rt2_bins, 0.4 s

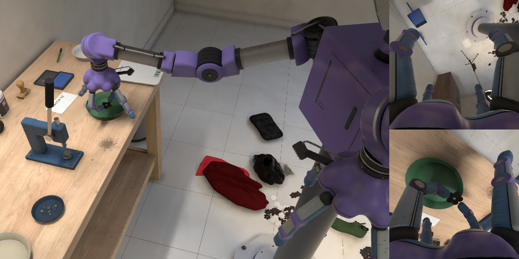R 746 -485 71, 0 -1 -100, 66 75 0, 34, tips 0 -27 163, 126 0 173, 0 27 163, -127 0 172. L 329 363 435, 0 0 -100, 0 -100 0, 195, tips 0 110 179, 110 0 179, 0 -110 179, -110 0 179. Camera 681 626 1007, -19 -69 -70, -97 22 4

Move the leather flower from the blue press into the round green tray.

0 121 97 101 129 128 132 230 128 128 128 128 128 128 128 128 128 128 128 128 128 128 128 128 128 128 0 128 128 128 128 128 128 128 128 128 128 128 128
